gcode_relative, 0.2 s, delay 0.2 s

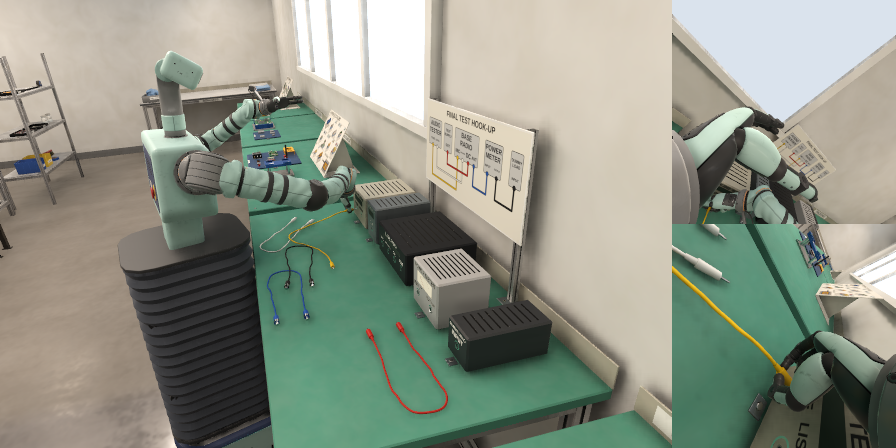R 595 9 887, 23 -6 -97, 24 97 0, 2, tips 15 27 91, 15 47 91, 5 38 53. L 467 195 1312, -2 -98 18, -100 2 3, 81, tips 13 10 103, 18 -89 104, 3 -89 105. Base. Camera -135 -1375 1553, 40 82 -42, 88 -46 -7

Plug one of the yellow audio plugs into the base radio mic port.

T1 G91 G1 X2.1 Y-0.5 Z0.1 A0.0 B0.0 C0.0 S0.0
T2 G91 G1 X-0.3 Y0.1 Z0.1
